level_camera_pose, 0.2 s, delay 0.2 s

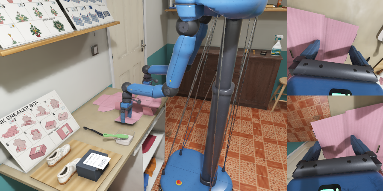R 20 782 1599, 7 98 17, -36 18 -91, 94. L -147 781 1176, -8 98 -19, -35 -21 -91, 94. Base. Camera 807, -1 46 89, 100 3 0
R505696650507598517464518409094 L463695544492598481465479409094 B500500500

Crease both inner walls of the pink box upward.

R504695648509597523464524410094 L464695546490596475465473410094
